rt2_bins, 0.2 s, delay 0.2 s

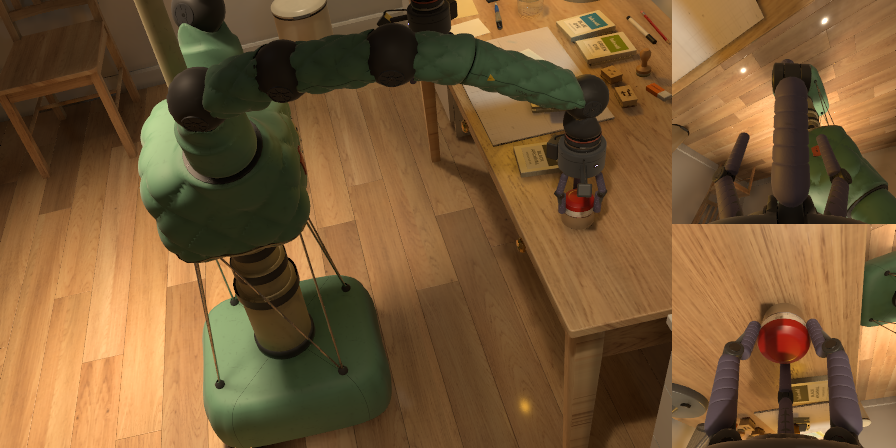R 692 -343 51, 0 0 -100, -97 -24 0, 60. L 491 -55 228, 0 0 -100, 0 -100 0, 102. Camera 249 -1359 1080, -2 73 -68, 97 -14 -18

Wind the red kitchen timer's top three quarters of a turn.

0 128 128 128 128 128 49 133 128 128 128 128 128 128 0
